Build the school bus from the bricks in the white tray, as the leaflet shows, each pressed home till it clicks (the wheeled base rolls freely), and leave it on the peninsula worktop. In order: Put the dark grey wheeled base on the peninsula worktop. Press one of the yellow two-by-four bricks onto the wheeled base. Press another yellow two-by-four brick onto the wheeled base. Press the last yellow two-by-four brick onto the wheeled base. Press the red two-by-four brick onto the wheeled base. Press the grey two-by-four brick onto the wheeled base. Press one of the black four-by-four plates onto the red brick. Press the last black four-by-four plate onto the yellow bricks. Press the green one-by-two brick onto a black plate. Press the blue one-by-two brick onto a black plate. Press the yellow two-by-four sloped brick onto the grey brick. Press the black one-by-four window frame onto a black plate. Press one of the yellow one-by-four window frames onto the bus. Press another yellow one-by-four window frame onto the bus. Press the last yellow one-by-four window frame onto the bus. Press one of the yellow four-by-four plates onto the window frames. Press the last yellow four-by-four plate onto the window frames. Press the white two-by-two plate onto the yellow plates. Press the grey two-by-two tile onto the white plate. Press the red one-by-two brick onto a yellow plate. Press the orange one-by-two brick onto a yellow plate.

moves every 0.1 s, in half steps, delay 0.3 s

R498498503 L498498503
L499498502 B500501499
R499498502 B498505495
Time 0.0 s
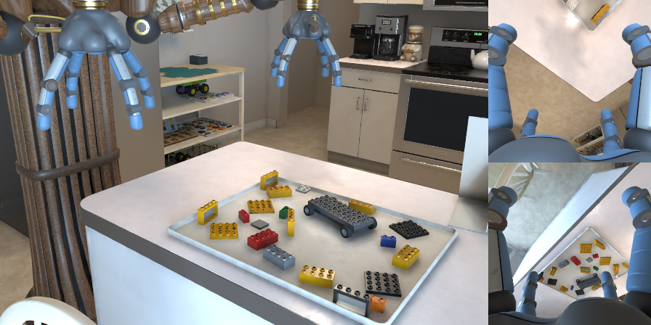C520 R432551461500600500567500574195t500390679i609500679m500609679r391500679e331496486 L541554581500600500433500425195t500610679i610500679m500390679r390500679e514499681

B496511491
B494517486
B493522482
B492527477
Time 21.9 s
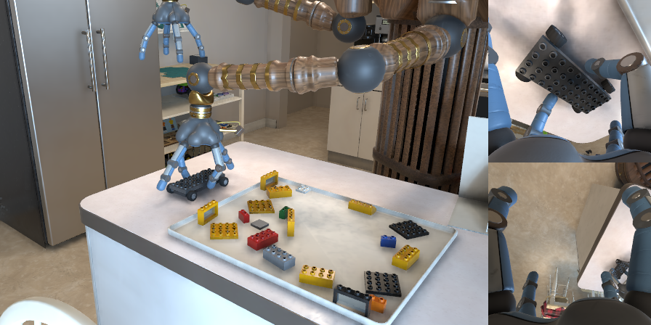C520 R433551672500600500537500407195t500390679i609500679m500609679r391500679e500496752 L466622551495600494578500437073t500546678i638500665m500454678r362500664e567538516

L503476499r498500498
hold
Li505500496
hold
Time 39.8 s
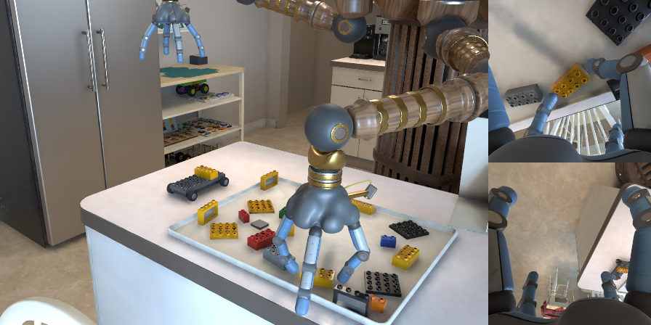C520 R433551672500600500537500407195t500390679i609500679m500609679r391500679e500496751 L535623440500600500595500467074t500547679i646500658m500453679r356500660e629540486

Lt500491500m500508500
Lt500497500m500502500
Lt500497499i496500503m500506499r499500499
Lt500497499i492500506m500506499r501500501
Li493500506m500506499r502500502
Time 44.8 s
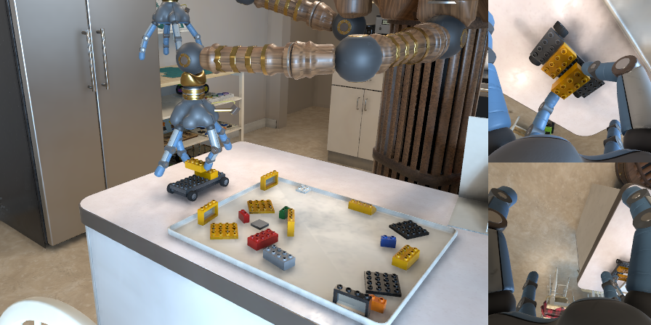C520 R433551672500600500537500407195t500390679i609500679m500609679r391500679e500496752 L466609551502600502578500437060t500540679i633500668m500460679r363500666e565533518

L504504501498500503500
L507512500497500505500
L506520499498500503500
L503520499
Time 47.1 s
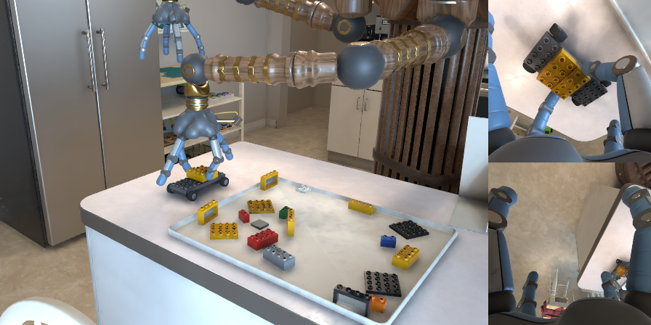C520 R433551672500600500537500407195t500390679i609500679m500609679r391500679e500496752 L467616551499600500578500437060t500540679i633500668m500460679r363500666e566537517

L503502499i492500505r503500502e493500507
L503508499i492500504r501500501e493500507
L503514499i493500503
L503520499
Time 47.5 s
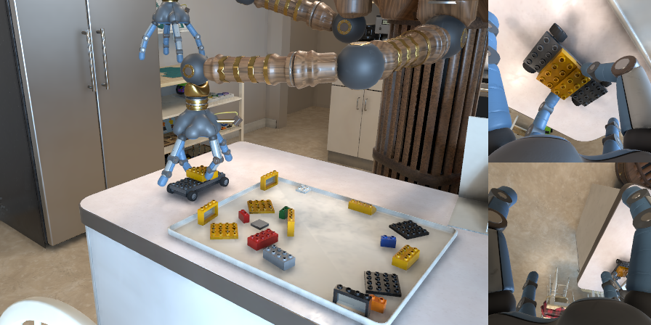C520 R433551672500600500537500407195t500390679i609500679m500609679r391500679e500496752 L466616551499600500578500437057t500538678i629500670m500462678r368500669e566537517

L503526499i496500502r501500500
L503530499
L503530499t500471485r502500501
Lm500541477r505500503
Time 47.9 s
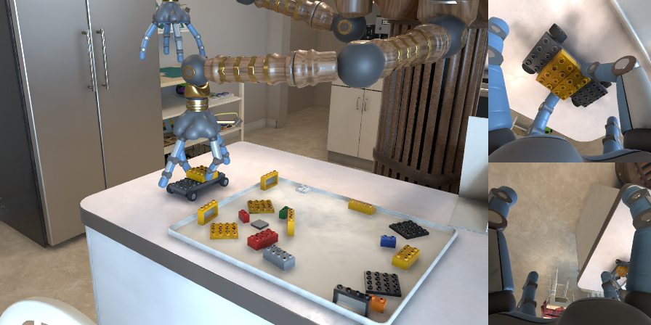C520 R433551673500600500537500407195t500390679i609500679m500609679r391500679e500496752 L466617551499600500578501437056t500538678i619500675m500462678r370500671e566536517

L504520501r506500503
L504510501
L504502501i499500500r504500502
L504496501r505500502
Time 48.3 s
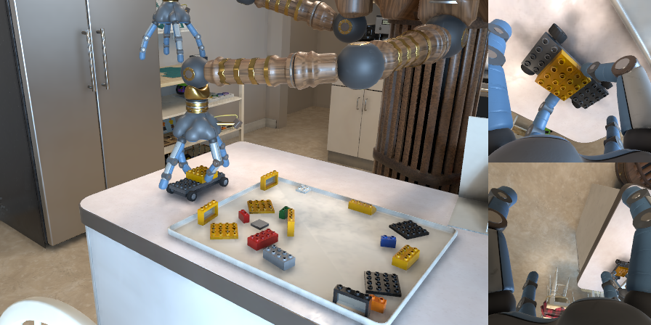C520 R433551672500600500537500407195t500390679i609500679m500609679r391500679e500496751 L466618551499600500578501437056t500538678i616500677m500462677r373500672e566537517

L504492501
hold
Lr503500501
hold
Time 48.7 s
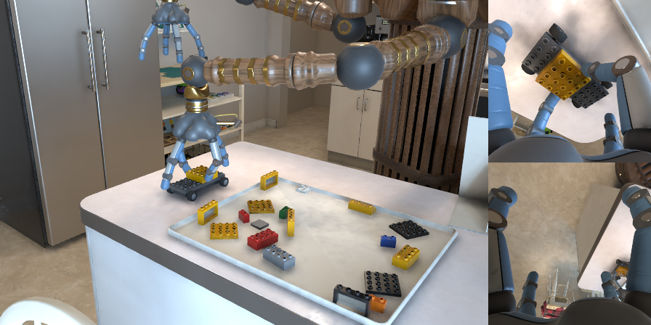C520 R433551672500600500537500407195t500390679i609500679m500609679r391500679e500496751 L466617551499600500578500437056t500538678i615500677m500462677r380500675e566537517

hold
hold
Lt500485494m500522491
Lt500501500m500501500
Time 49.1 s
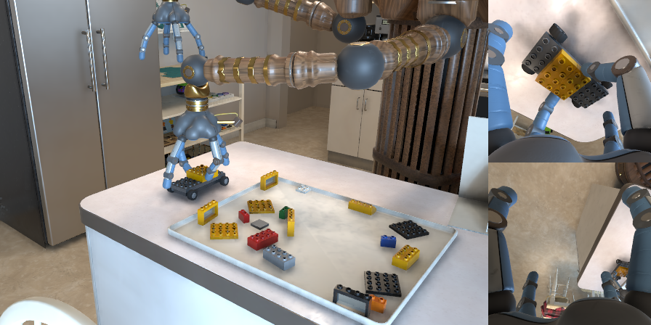C520 R433551672500600500537500407195t500390679i609500679m500609679r391500679e500496752 L466617551499600500578501437056t500538678i615500677m500462677r385500677e566537517

Lm500499500
Lt500501500
Lt500501499m500499499
Lt500502499i502500499m500498499r498500499
Lt500502500m500498500
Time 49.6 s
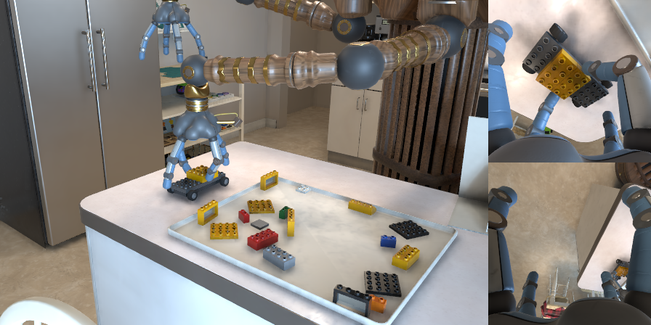C520 R433551672500600500537500407195t500390679i609500679m500609679r391500679e500496752 L466617551499600500578500437061t500541678i615500677m500460678r385500677e566537517

Lm500498500
Lt500501501i513500493m500498501r487500493
Lt500502501i520500489m500498501r483500491
Li518500490m500498501r483500490
Li513500491r486500490
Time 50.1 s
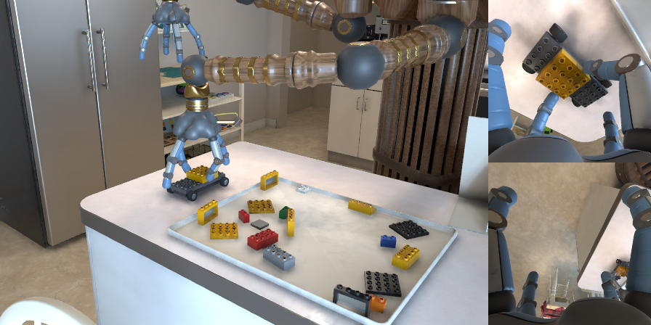C520 R433551672500600500537500407195t500390679i609500679m500609679r391500679e500496752 L466617551499600500578501437066t500543678i617500676m500457678r383500676e566537517

Li511500492r488500491
L503486499i508500493r491500493
L503464499
L518452488500494500500t500502500i502500498m500498500r497500498e505472492
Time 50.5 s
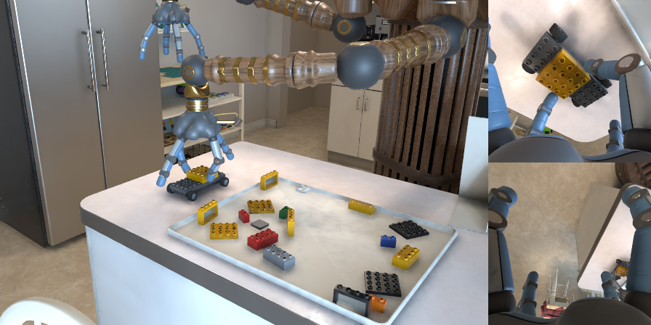C520 R433551672500600500537500407195t500390679i609500679m500609679r391500679e500496752 L466617551499600500578500437069t500545679i639500664m500456679r362500664e566537517

L541452470500486500500i502500499
L563466450500478500500
L577484440500472500500
L584498433501470498500e572500449
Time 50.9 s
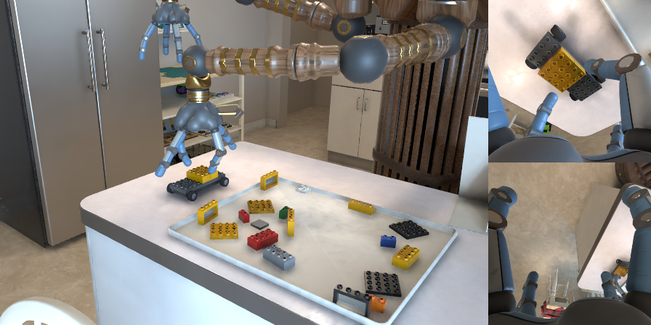C520 R433551672500600500537500407195t500390679i609500679m500609679r391500679e500496752 L468611550499600500579500439071t500545679i645500658m500455679r354500658e567533515

L586502434501470498500r498500498e578498450
L586500434501470498500e576506456
L583500435501470498500e578506460
L583500435501470498500e578502465
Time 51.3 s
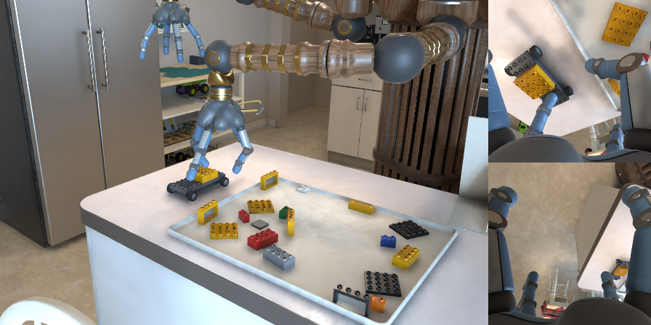C520 R433551672500600500537500407195t500390679i609500679m500609679r391500679e500496752 L483606538499600499589501455073t500547679i646500657m500454679r356500659e582530503

L585502436501470498500e577506469
L582498436500468500500r497500497e577502474
L585500436501468498500e579504477
L585500436501470498500e580504480
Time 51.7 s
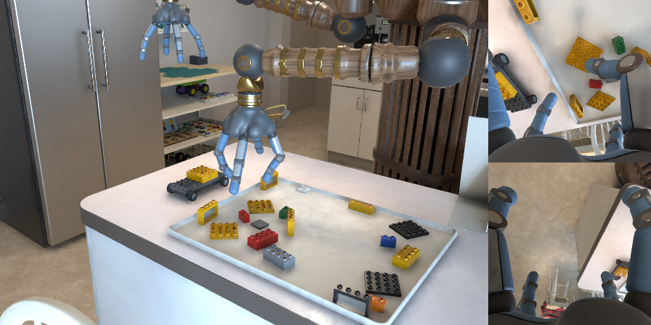C520 R433551672500600500537500407195t500390679i609500679m500609679r391500679e500496752 L504607522499600499598501480073t500547679i646500657m500454679r356500660e602531493

L582500436500470500500e579500485
L582500436501470498500e581502489
L582496436501470498500e574500493
L584502437501470498500e574504496
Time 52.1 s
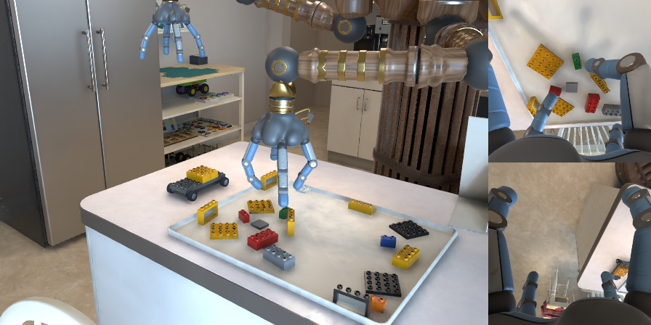C520 R433551672500600500537500407195t500390679i609500679m500609679r391500679e500496751 L522607507499600499600501504073t500547679i646500657m500454679r356500660e622531487

L584500437500470500500e579502499
L582498436498470499500e577500502
L582498436498470499500e571496505
L584502437501470498500
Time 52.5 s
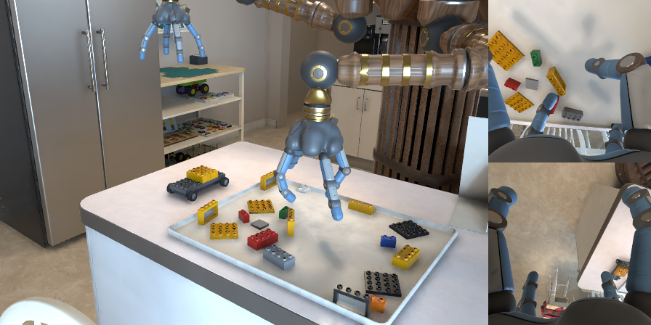C520 R433551672500600500537500407195t500390679i609500679m500609679r391500679e500496751 L538607494499600500597501525073t500547679i646500657m500454679r356500660e642531485

L584500437501470498500
L583498439498470499500e563502513
L583498439498470499500e562498514
L581500438500470500500e555498514
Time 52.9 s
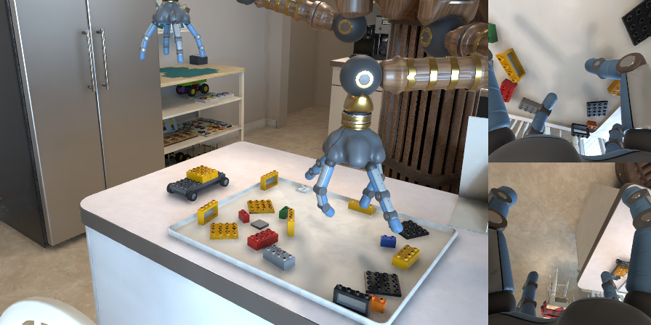C520 R433551672500600500537500407195t500390679i609500679m500609679r391500679e500496751 L556607480499600500588500547073t500547679i646500657m500454679r356500660e661531486

L579502441500470500500e548502514
L564508453498476499500e537504512
L541520470498486499500e517510506
L519520486500492500500
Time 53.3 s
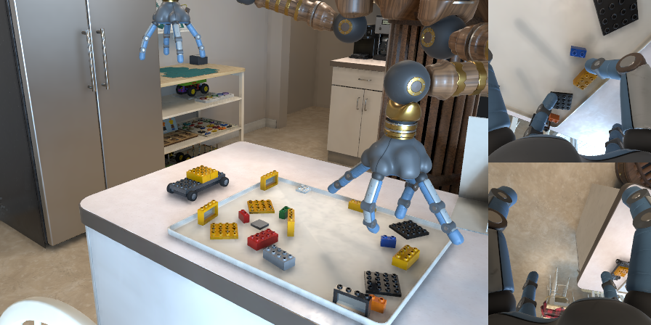C520 R433551672500600500537500407195t500390679i609500679m500609679r391500679e500496751 L574608465499600500575500566073t500547679i646500657m500454679r356500660e676531490

hold
L502498504498500499500
hold
hold
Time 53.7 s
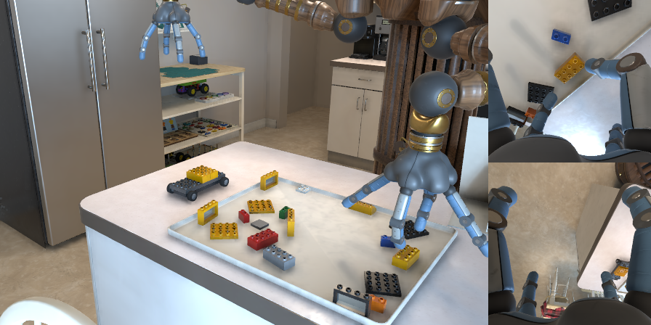C520 R433551672500600500537500407195t500390679i609500679m500609679r391500679e500496751 L584612457499600500565500576073t500547679i646500657m500454679r356500660e683533492

hold
hold
L499498504
hold
L499496504
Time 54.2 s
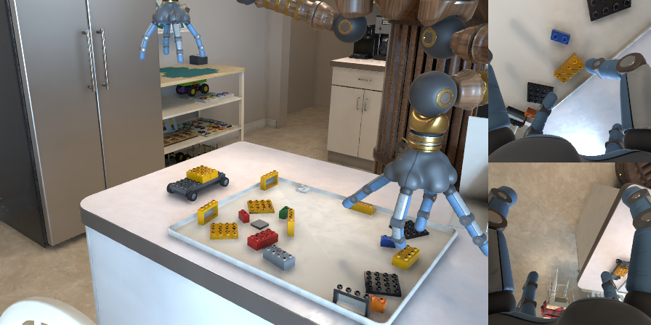C520 R433551672500600500537500407195t500390679i609500679m500609679r391500679e500496751 L584612457500600500566500575073t500547679i646500657m500454679r356500660e683533492

hold
hold
L501516503
L499534504
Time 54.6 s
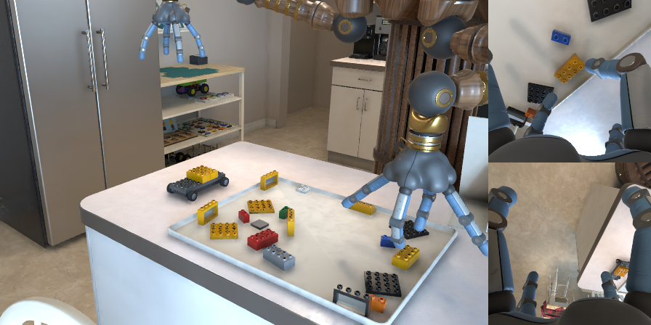C520 R433551672500600500537500407195t500390679i609500679m500609679r391500679e500496751 L583611458500600500566500575073t500547679i646500657m500454679r356500660e683533492

L501542503
L501538503
L501530503e488512497
L501522503
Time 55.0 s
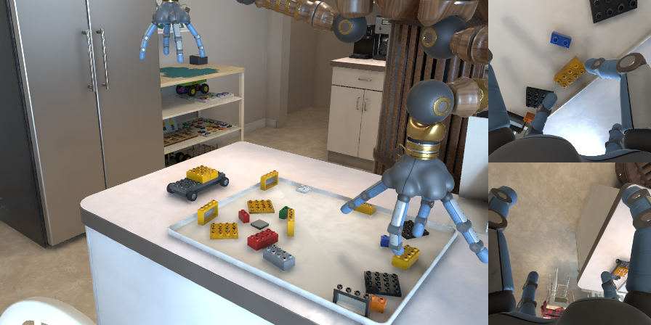C520 R433551672500600500537500407195t500390679i609500679m500609679r391500679e500496751 L583615458500600500566500575073t500547679i646500657m500454679r356500660e682535492

L502512504
hold
hold
Lt500497500m500503500r498500498
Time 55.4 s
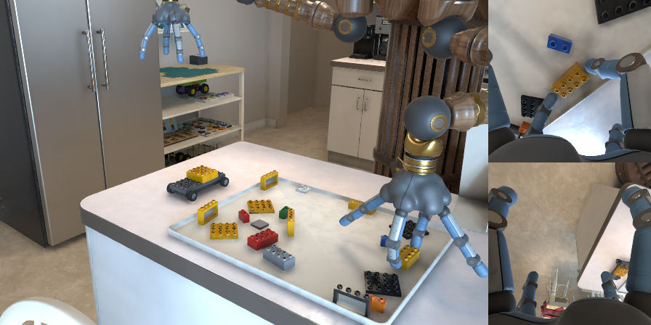C520 R433551672500600500537500407195t500390679i609500679m500609679r391500679e500496751 L583623458500600500566500575073t500547679i646500657m500454679r356500660e682539492

Lt500491500m500508500
Lt500497500m500501500
Lt500496499i497500502m500505499r499500499
Lt500497499i495500504m500506499r501500501
Li493500506m500506499r502500502
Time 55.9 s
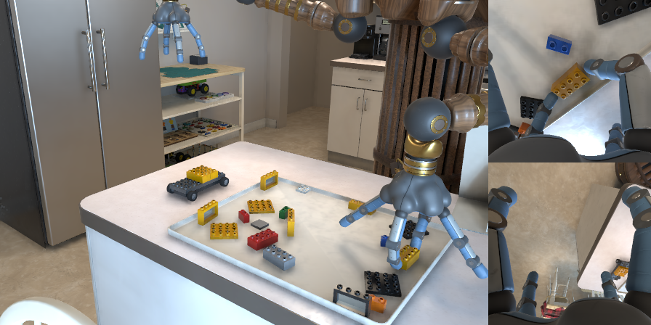C520 R433551672500600500537500407195t500390679i609500679m500609679r391500679e500496751 L583624458500600500566500575067t500543679i646500657m500457679r357500660e682539492

Lt500497499i493500506r502500502
Li492500506r502500502
Li496500503
Li497500502r501500501
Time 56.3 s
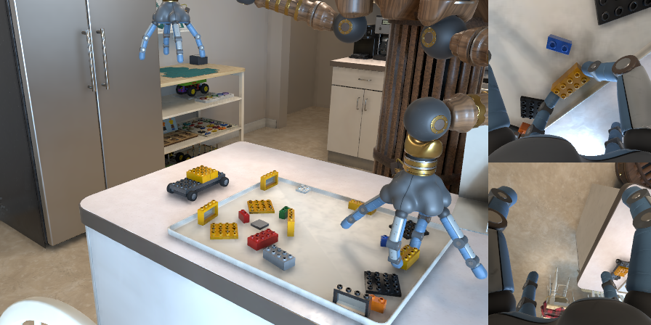C520 R433551672500600500537500407195t500390679i609500679m500609679r391500679e500496751 L583624458500600500566500575061t500540679i641500661m500460679r359500662e682539492

Lt500497499i497500502
L501494503
L501476503
L501454503
L499428504
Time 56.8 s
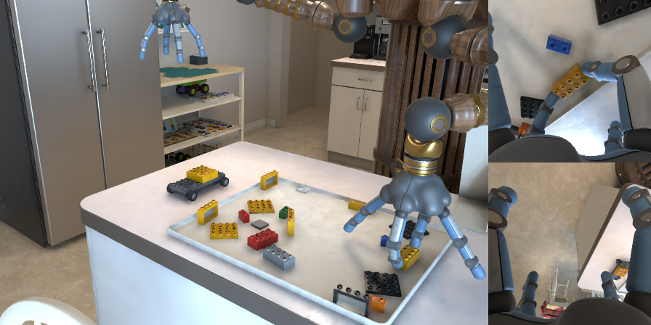C520 R433551672500600500537500407195t500390679i609500679m500609679r391500679e500496751 L583623458500600500566500575060t500540679i634500667m500460679r361500664e682539492

L492412509500504500500e490454493
L462430530500516500500e462456485
L430462552500526500500
L414488563501530498500
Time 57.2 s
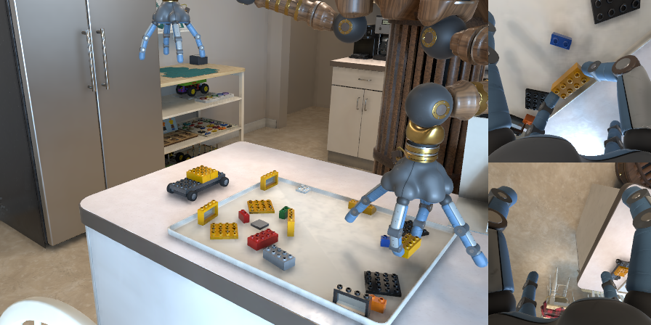C520 R433551672500600500537500407195t500390679i609500679m500609679r391500679e500496751 L583617458500600500566500575060t500540679i632500668m500460679r362500664e682535492

L410496565501532498500e416502479
L410500565500532500500e417498482
L411498566499532502500e414498485
L413498568500532500500e412504488
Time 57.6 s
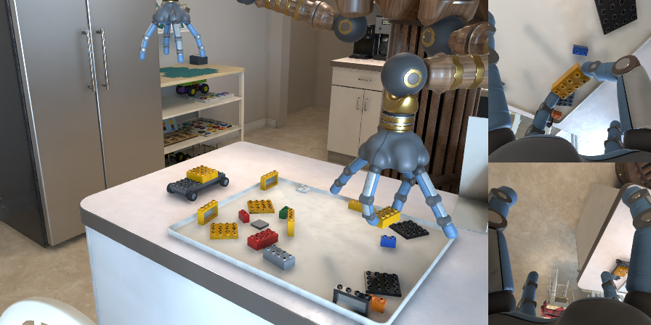C520 R433551672500600500537500407195t500390679i609500679m500609679r391500679e500496751 L570605467500600500578500563060t500540679i632500668m500460679r362500664e672530488

L411496566502532501500e407508492
L411500566502532501500e402508496
L411500566499532502500e405504500
L411500566499532502500e404504504
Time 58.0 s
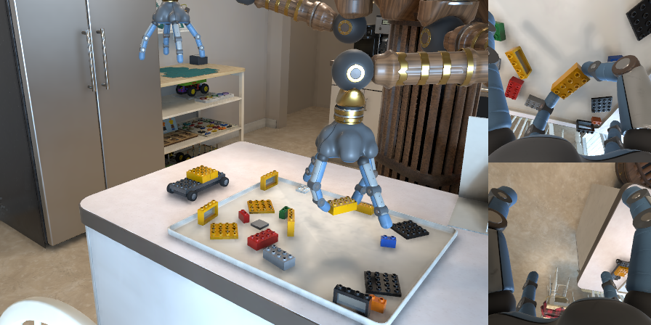C520 R433550672500600500537500407195t500390679i609500679m500609679r391500679e500496751 L550605482500600500591500542060t500540679i632500668m500460679r362500664e654529485

L413496565499532502500e401502509
L413498565500532500500e398502514
L413500565502532501500e399508520
L413498565501532503500e398506524
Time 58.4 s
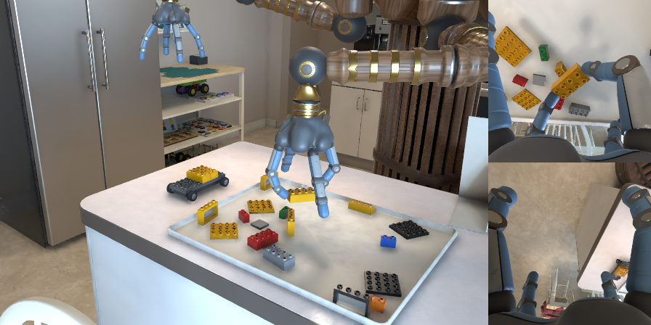C520 R433551672500600500537500407195t500390679i609500679m500609679r391500679e500496751 L532605494500600500598500521060t500540679i632500668m500460679r362500664e634530485

L413498565499532502500e398502532
L414502566499532502500e398508536
L411496564501532503500e399502542
L414502563501532503500e400508547
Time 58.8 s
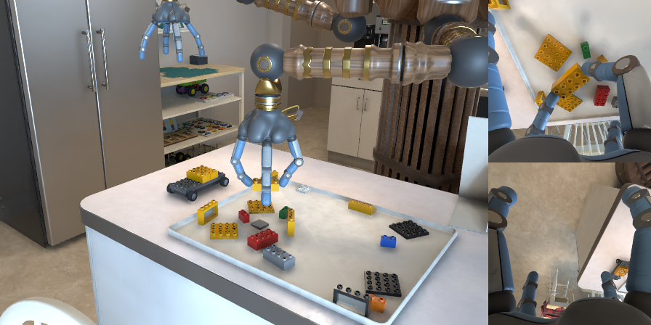C520 R433550672500600500537500407195t500390679i609500679m500609679r391500679e500496751 L510605510500600500600500493060t500540679i632500668m500460679r362500664e612529489

L413498565499532502500e401504553
L414502566499532502500e401506560
L414500563499532502500e408508564
L416496560499530502500e412504569
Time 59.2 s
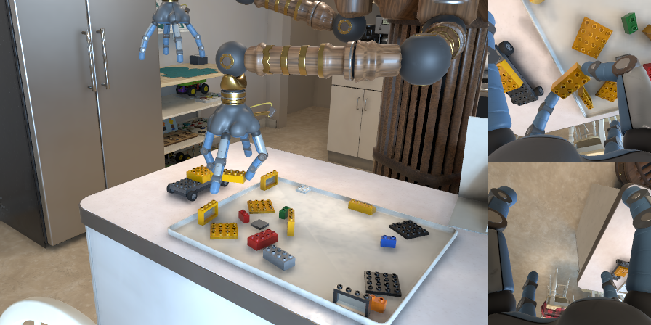C520 R433551672500600500537500407195t500390679i609500679m500609679r391500679e500495752 L489605524500600501595500469060t500540679i632500668m500460679r362500664e591530498

L425506556501528503500e420506567
L445512541501520503500e441508554
L469516523499512502500e463516538
L490512508e482512520
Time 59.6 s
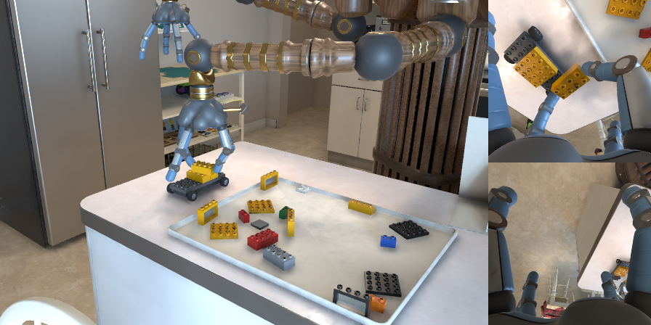C520 R433551672500600500537500407195t500390679i609500679m500609679r391500679e500496752 L470606538501600501584499446060t500540679i632500668m500460679r362500664e571531512

L500506500
hold
L503498499501500503500
hold
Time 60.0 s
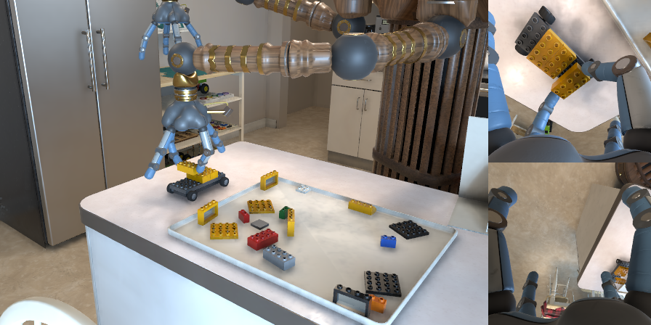C520 R433551672500600500537500407195t500390679i609500679m500609679r391500679e500496752 L461609545501600501578500437060t500540679i632500668m500460679r362500664e563532520

hold
hold
hold
hold
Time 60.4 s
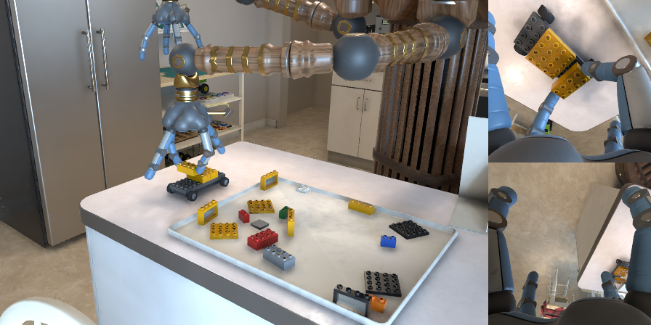C520 R433551672500600500537500407195t500390679i609500679m500609679r391500679e500496752 L461609545500600501578501437060t500540679i632500668m500460679r362500664e563532519

hold
L505498496
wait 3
L504508501
L504518501499502502500
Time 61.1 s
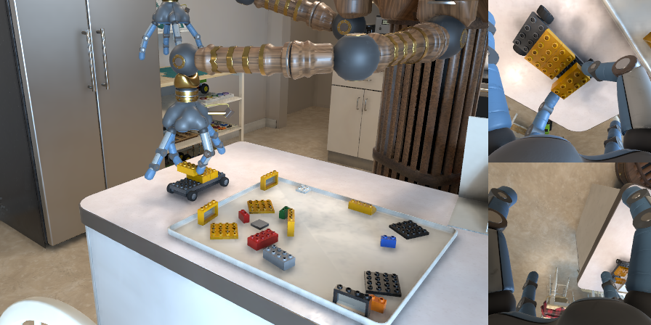C520 R433551672500600500537500407195t500390679i609500679m500609679r391500679e500496752 L461609544500600501578501437060t500540679i632500668m500460679r362500664e564532519

L503520499
L503518499
L503514499
L504508501
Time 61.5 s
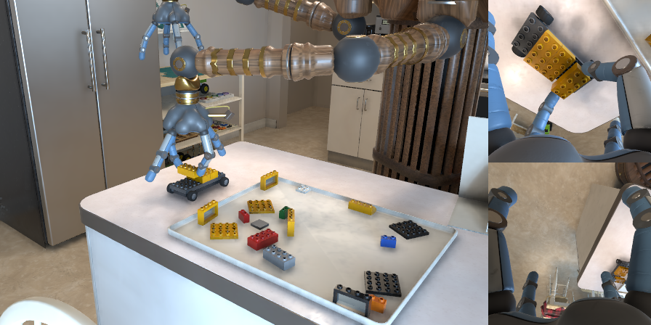C520 R433551672500600500537500407195t500390679i609500679m500609679r391500679e500496752 L461610545500600501578501437060t500540679i632500668m500460679r362500664e564533519

L504504501
L504504501
hold
L503500499
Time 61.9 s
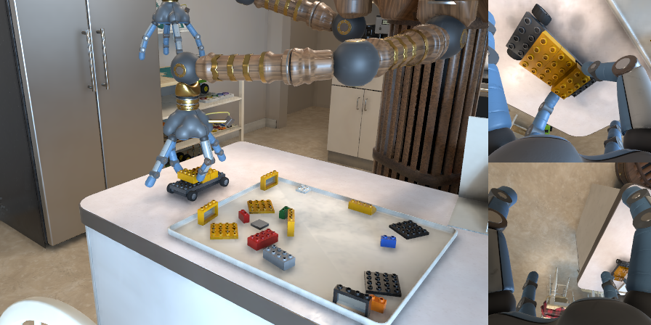C520 R433551672500600500537500407195t500390679i609500679m500609679r391500679e500496752 L461614545499600500577501437060t500540679i632500668m500460679r362500664e564535519

hold
L504500501
L504500501
L503500499
